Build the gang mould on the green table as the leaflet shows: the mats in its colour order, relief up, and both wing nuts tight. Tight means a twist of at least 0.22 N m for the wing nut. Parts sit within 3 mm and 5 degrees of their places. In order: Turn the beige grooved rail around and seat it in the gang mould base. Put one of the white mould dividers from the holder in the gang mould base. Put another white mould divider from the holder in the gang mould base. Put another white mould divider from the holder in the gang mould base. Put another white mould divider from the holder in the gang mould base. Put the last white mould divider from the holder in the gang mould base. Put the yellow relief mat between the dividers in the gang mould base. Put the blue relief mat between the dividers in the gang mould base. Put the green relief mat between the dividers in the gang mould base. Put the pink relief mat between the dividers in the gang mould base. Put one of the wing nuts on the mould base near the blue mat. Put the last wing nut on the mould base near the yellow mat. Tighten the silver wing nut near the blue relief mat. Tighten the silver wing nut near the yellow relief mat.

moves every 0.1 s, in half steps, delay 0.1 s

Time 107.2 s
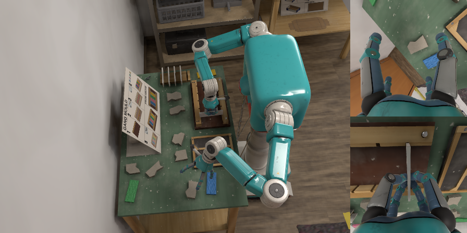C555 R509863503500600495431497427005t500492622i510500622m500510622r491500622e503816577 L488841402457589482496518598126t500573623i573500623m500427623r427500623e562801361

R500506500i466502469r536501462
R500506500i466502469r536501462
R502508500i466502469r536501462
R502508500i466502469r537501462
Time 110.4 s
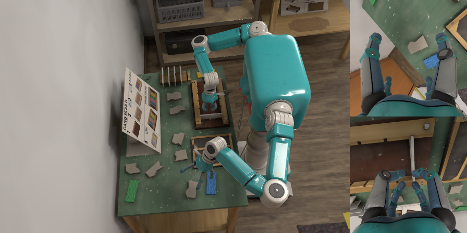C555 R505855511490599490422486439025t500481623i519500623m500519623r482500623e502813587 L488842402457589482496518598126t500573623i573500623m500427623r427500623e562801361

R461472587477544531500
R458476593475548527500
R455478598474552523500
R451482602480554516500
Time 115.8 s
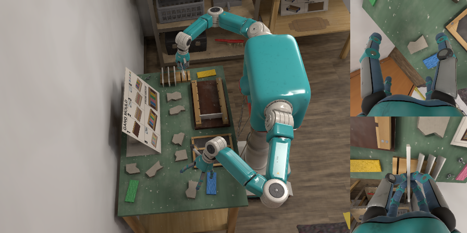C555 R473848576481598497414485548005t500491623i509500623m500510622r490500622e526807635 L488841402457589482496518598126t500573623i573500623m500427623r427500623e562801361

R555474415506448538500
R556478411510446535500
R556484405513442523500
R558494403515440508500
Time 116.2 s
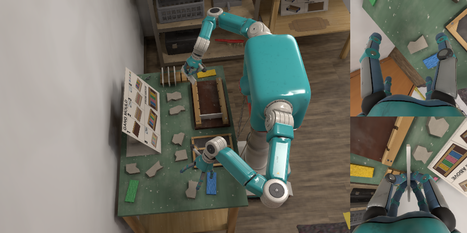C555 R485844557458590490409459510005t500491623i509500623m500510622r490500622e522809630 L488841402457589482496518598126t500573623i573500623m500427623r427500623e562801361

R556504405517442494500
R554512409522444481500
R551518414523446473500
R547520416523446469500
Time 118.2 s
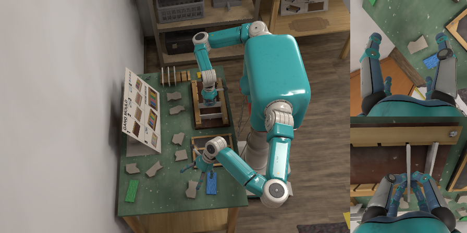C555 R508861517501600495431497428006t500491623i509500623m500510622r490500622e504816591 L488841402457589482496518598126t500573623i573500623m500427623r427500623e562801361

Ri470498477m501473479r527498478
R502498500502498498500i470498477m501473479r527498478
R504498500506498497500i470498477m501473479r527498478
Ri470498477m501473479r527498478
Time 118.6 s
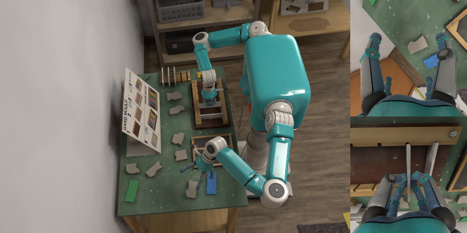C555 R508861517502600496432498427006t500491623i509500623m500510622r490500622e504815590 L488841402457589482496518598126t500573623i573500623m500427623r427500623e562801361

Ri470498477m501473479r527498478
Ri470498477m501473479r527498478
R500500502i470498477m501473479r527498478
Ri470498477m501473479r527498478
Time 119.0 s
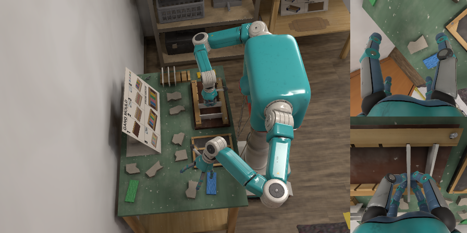C555 R508861517502600498432500427006t500491623i509500623m500510622r490500622e504815590 L488841402457589482496518598126t500573623i573500623m500427623r427500623e562801361

R502498500i470498477m501473479r527498478
Ri470498477m501473479r527498478
Ri470498477m501473479r527498478
Ri470498477m501473479r527498478
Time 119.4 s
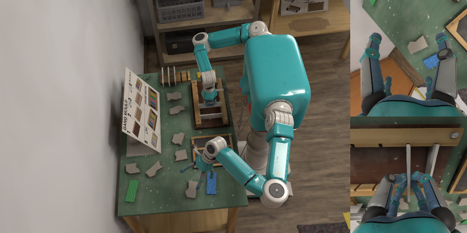C555 R508861517502600498432500427006t500491623i509500623m500510622r490500622e504815590 L488841402457589482496518598126t500573623i573500623m500427623r427500623e562801361

R502496500500498500500t501520487i470497477m501473479r527498478
Ri470497477m502473479r527497478
R502498500i470497477m502473479r527497478
R502502500i470497477m502473479r527497478
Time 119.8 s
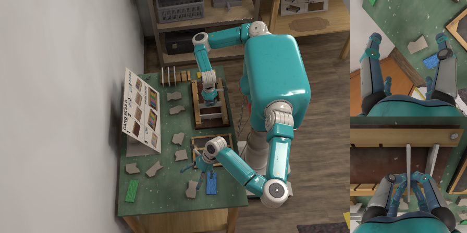C555 R509861517502600498432500426006t500491623i509500623m500510622r490500622e504815590 L488841402457589482496518598126t500573623i573500623m500427623r427500623e562801361

R502504500i471497477m502473479r527497478
R502504500t501519487i471497477m502474479r527497478
R502506500i471497477m502474479r527497478
R502506500i471497478m502474479r527497479
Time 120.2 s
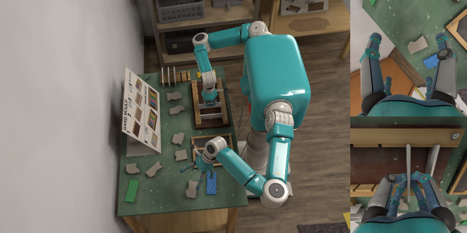C555 R509862517502600498432500426006t500491623i509500623m500510622r490500622e504816590 L488841402457589482496518598126t500573623i573500623m500427623r427500623e562801361

R502506500i471497477m502474479r527497478
R500508500i470497477m502473479r527497478
R500508500t501520487i470497477m502473479r527497478
R502506500i470497477m502473479r527497478
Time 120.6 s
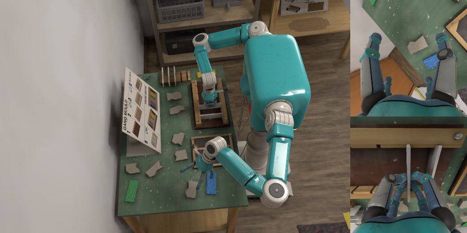C555 R509865517502600498432500426006t500491623i509500623m500510622r490500622e504817590 L488841402457589482496518598126t500573623i573500623m500427623r427500623e562801361

R502506500t501520487i470497477m502473479r527497478
R502506500i471497477m502473479r527497478
R500506500t501519487i471497477m502474479r527497478
R500508500t501519487i471497477m502474479r527497478
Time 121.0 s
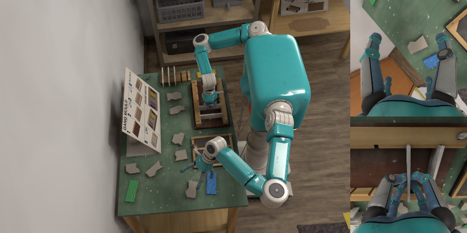C555 R508866517502600498432500426006t500491623i509500623m500510622r490500622e505818590 L488841402457589482496518598126t500573623i573500623m500427623r427500623e562801361

R502508500t501519487i471497478m502474480r527497479
R502506500t501519487i471497477m502474479r527497478
R502502500i471497477m502474479r527497478
Ri471497477m502474479r527497478
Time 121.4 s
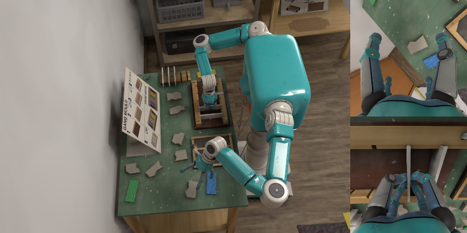C555 R509868517502600498432500426006t500491623i509500623m500510622r491500622e505819590 L488841402457589482496518598126t500573623i573500623m500427623r427500623e562801361

Rt501520487i470497477m502474479r527497478
Rt501520487i470497477m502473479r527497478
Rt500515490i476498484m502479485r522498484
Rt500505497i491499496m501492496r508499496
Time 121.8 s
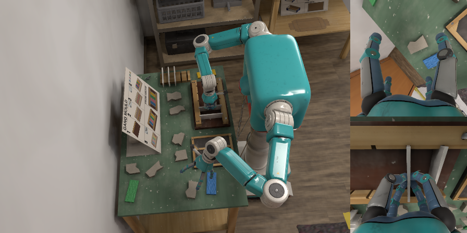C555 R509868517502600498432500426006t500491623i509500623m500510622r490500622e505819590 L488841402457589482496518598126t500573623i573500623m500427623r427500623e562801361

Rt500499500i501500500m500501500r499500500
Rt500498500i502500500m500502500r498500500
Rt500497500i503500500m500503500r497500500
Rt500497499i503500499m500504499r496500499
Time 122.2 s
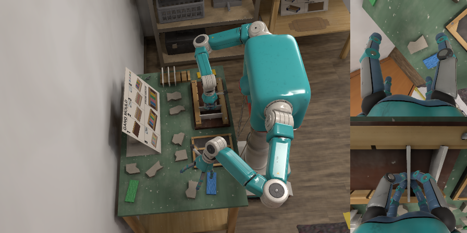C555 R509868517502600498432500426011t500488623i512500624m500512623r488500623e505819590 L488841402457589482496518598126t500573623i573500623m500427623r427500623e562801361

Rt500493500i508500499m500507500r492500500
Rm500507500
Ri505500500m500504501r496500501
Rt500499500i501500500m500501501
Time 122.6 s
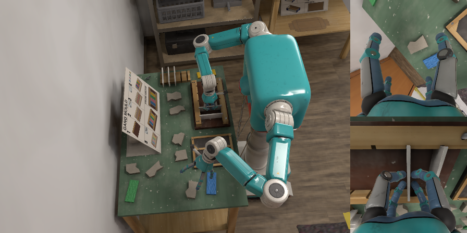C555 R509868517502600498432500426024t500482623i518500623m500519622r482500622e505819590 L488841402457589482496518598126t500573623i573500623m500427623r427500623e562801361

R500494500
R500478500
R500458502
R497446508498504504500
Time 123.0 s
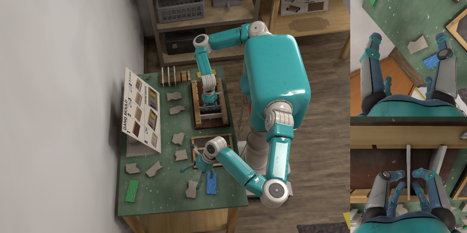C555 R508864517502600498432500426024t500481623i519500623m500519623r481500623e504817590 L488842402457589482496518598126t500573623i573500623m500427623r427500623e562801361

R492442515497510508500
R479454532494522515500
R467468550491534523500
R459474565485542530500
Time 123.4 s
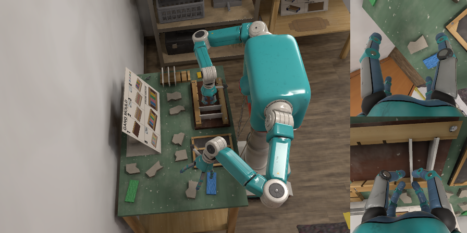C555 R505855522493600494424491435024t500481623i519500623m500519623r481500623e505812598 L488842402457589482496518598126t500573623i573500623m500427623r427500623e562801361

R454474572481546532500
R448476574477548531500
R446478576475548527500e551496593
R443482583476552523500e556496588
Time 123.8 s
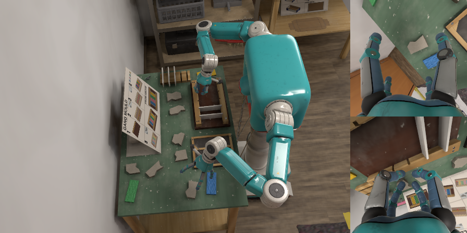C555 R493850538467594487412465467024t500481623i519500623m500519623r481500623e513811618 L488842402457589482496518598126t500573623i573500623m500427623r427500623e562801361

R437488588479554514500e557498578
R434496590484556500500e547496557
R434504590487556487500
R435512586487554475500
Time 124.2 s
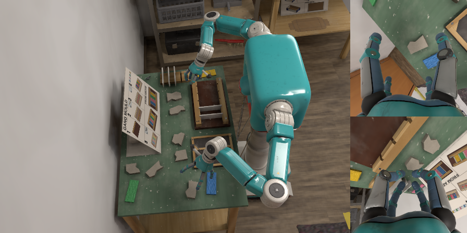C555 R479848557457590490410458510024t500481623i519500623m500519623r481500623e523810632 L488842402457589482496518598126t500573623i573500623m500427623r427500623e562801361

R439516581490550469500
R440518575494548464500
R444520571496546462500
R451518562498542464500
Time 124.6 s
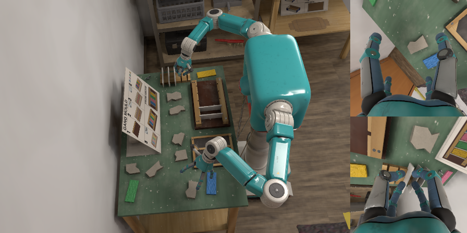C555 R466853574477597496413482546024t500481623i519500623m500519623r481500623e523810631 L488841402457589482496518598126t500573623i573500623m500427623r427500623e562801361

R460518553501534470500
R470522540504526479500
R481530528502518486500
R490530515501510494500
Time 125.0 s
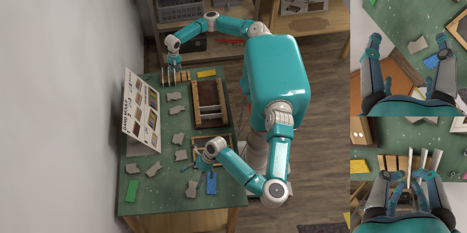C555 R458858585497600499425498566024t500481623i519500623m500519623r481500623e519810626 L488842402457589482496518598126t500573623i573500623m500427623r427500623e562801361

R497528506502504498500
R500516500
hold
R502498500
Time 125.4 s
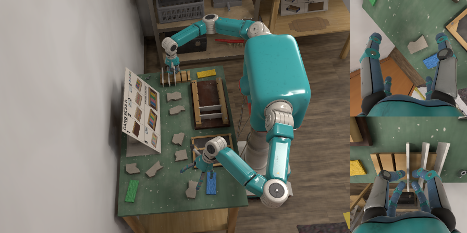C555 R457863586499600500427500568024t500481623i519500623m500519623r481500623e518812625 L488842402457589482496518598126t500573623i573500623m500427623r427500623e562801361

hold
hold
R502498500
R502506500
R504522502
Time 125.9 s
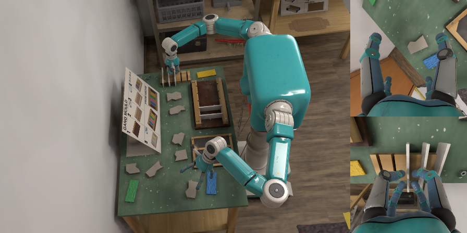C555 R457864586499600500427500568024t500481623i519500623m500519623r481500623e519813625 L488841402457589482496518598126t500573623i573500623m500427623r427500623e562801361

R504532502
R502532500
R502522500
hold
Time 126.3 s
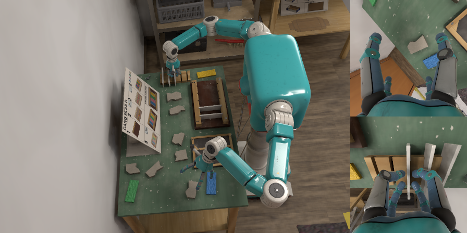C555 R458871586499600500427500568024t500481623i519500623m500519623r481500623e519816625 L488842402457589482496518598126t500573623i573500623m500427623r427500623e562801361

hold
Rt500504500i497500500m500496500r504500500
Rt500505500i496500500m500495500
Rt500505500i496500500m500495500r505500500
Rt500505500i496500500m500494500r505500500
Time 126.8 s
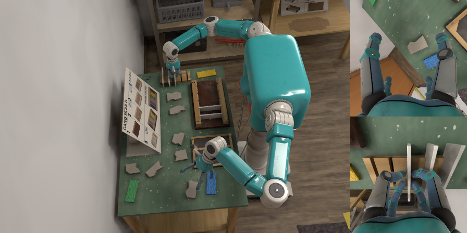C555 R458871586499600500427500568017t500485623i516500623m500516623r484500623e519816625 L488842402457589482496518598126t500573623i573500623m500427623r427500623e562801361

Rt500505500i496500500m500494500r505500500
Rt500505500i496500500r505500500
Rt500500499i495500500m500499499r505500500
Rt500507496i491500495m500488494r509500495
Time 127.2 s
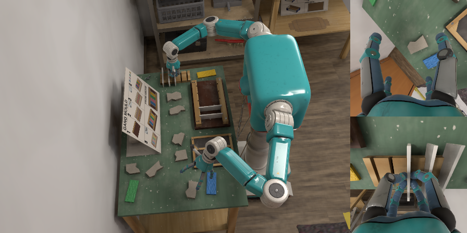C555 R458871586499600500427499568010t500489624i513500623m500512625r488500624e519816625 L488841402457589482496518598126t500573623i573500623m500427623r427500623e562801361

Rt500518488i476500483m500472481r525500482
Rt500527481i466500470m500463468r534500469
Rt500525481i468500472
Ri468500472m500464468
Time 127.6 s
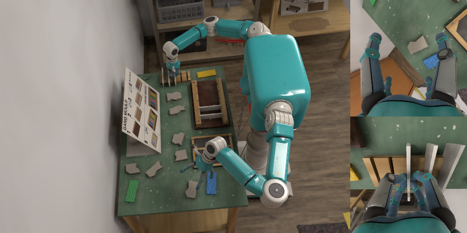C555 R458871586499600500427499568005t500491622i510500622m500510623r491500622e519816625 L488842402457589482496518598126t500573623i573500623m500427623r427500623e562801361

Rm500465468
Rm500465469
hold
R502494500
R502474500
R502452500
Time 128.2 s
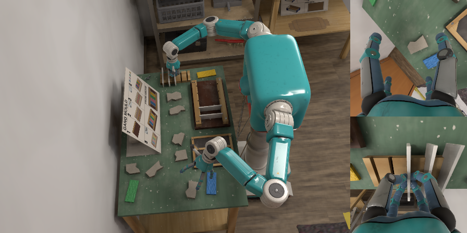C555 R458869586499600500427499568005t500492622i510500622m500510623r491500622e519815625 L487842402457589482496518598126t500573623i573500623m500427623r427500623e562801361

R502438500
R502432500500498500500m500464468e495464507
R509432491499492506500
R520440482499484512500
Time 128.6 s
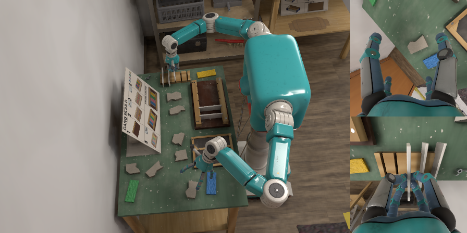C555 R458855586497600500425498566005t500492622i510500622m500510623r491500622e519809627 L487842402457589482496518598126t500573623i573500623m500427623r427500623e562801361

R536456466498472520500
R547468452499460528500
R556474443504454536500
R561474437506450540500
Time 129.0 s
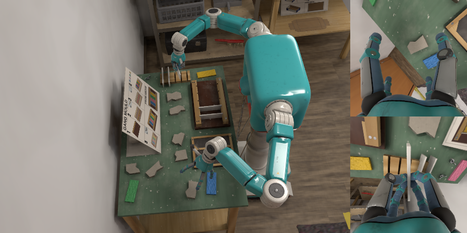C555 R467848576477597497412481544005t500492622i510500622m500510623r491500622e524807633 L488842402457589482496518598126t500573623i573500623m500427623r427500623e562801361

R567476432508448537500
R567478430512446533500
R568484428515444523500
R570492424517442510500
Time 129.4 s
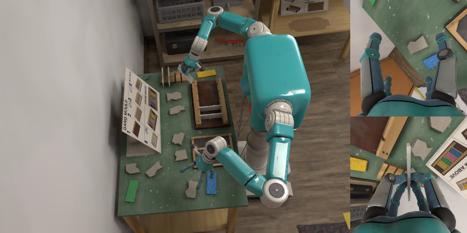C555 R481844561457590492410457504005t500492622i510500622m500510623r491500622e524807633 L488841402457589482496518598126t500573623i573500623m500427623r427500623e562801361

R568504426521442492500
R562512429524444477500
R559518431523446469500
R557520435520448466500
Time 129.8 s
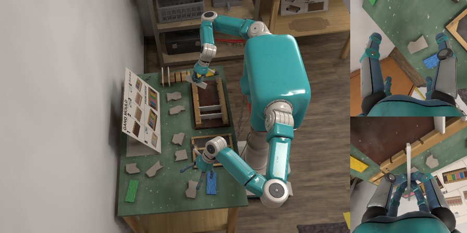C555 R495847545472596491413471460005t500492622i510500622m500510623r491500622e514807621 L488841402457589482496518598126t500573623i573500623m500427623r427500623e562801361

R552518442514452466500
R547516448511458471500
R536518460507466477500
R525520471504476483500
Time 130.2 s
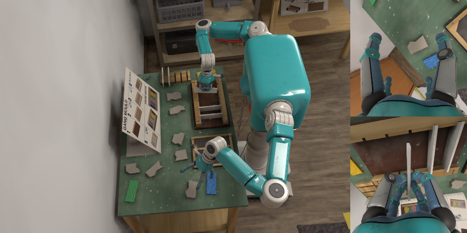C555 R506852533498600496428495431005t500492622i510500622m500510623r491500622e507809607 L488842402457589482496518598126t500573623i573500623m500427623r427500623e562801361

R516522482501486490500t500523483r533500470
R509526491499492494500
R506528495
R502526500
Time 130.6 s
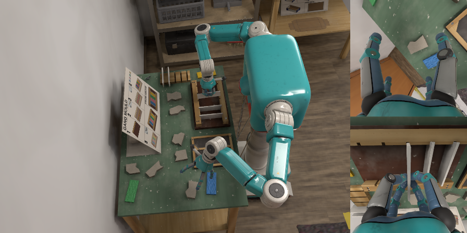C555 R508857531502600496432498427005t500492622i510500622m500510623r491500622e507813605 L488841402457589482496518598126t500573623i573500623m500427623r427500623e562801361

R502516500
R500508500
hold
R502500500
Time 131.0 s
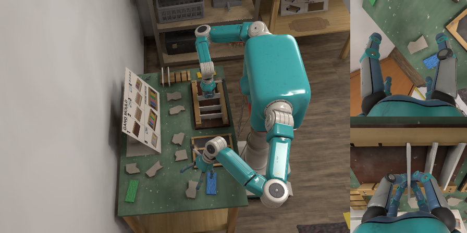C555 R507860531502600496432498427005t500492622i510500622m500510623r491500622e508815605 L488841402457589482496518598126t500573623i573500623m500427623r427500623e562801361

hold
hold
hold
R502498502500500504500
R502502502501500510500
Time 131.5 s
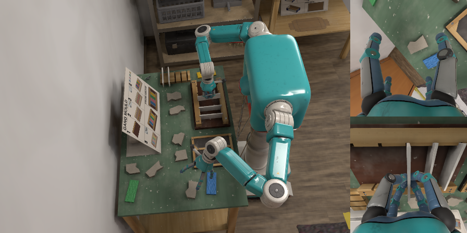C555 R508861531501600496432498427005t500492622i510500622m500510623r491500622e508815605 L488842402457589482496518598126t500573623i573500623m500427623r427500623e562801361

R502502502501500510500
R502502500
R502504500
R502504500
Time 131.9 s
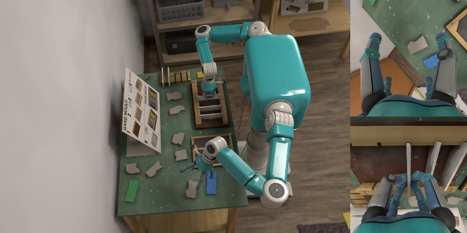C555 R508862531497600497432495427005t500492622i510500622m500510623r491500622e508815605 L488841402457589482496518598126t500573623i573500623m500427623r427500623e562801361

R502504500
R500506500
R500508500
R502508500
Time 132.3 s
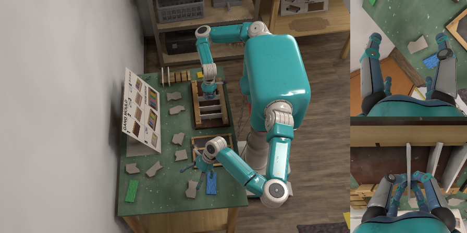C555 R507864531497600496432495427005t500492622i510500622m500510623r491500622e508816605 L488841402457589482496518598126t500573623i573500623m500427623r427500623e562801361

R502506500
R502506500
R502506500
R502506500t500522484i468501472m500464467r533501470
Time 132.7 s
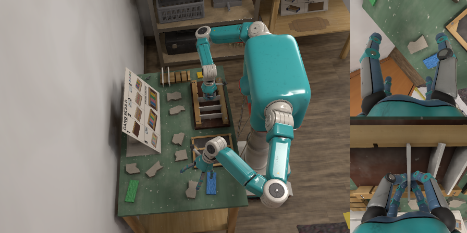C555 R508866531497600497432495427005t500492622i510500622m500510623r491500622e508818605 L488841402457589482496518598126t500573623i573500623m500427623r427500623e562801361

R500508500
R500508500
R502506500
R502506500
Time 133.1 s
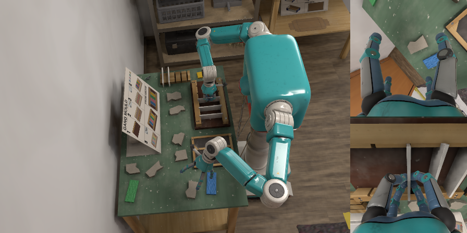C555 R508868531497600497432495427005t500492622i510500622m500510623r491500622e509819605 L488841402457589482496518598126t500573623i573500623m500427623r427500623e562801361

R502504500
hold
hold
R500498500t500517489i474501480m500471477r527501479
Rt500506497i490500495m500489494r510500494
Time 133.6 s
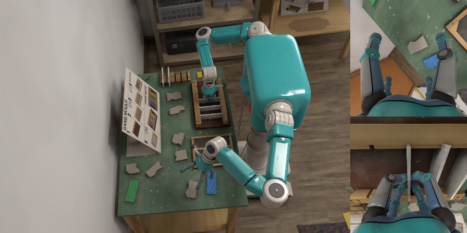C555 R508869531497600497432495427005t500491622i510500622m500510623r491500622e509819605 L488841402457589482496518598126t500573623i573500623m500427623r427500623e562801361

Rt500499500i501500500m500501500r499500500
Rt500498500i502500500m500502500r498500500
Rt500497500i503500500m500503500r497500500
Rt500497499i504500499m500504499r496500499
Rt500493500i507500500m500507499r493500500
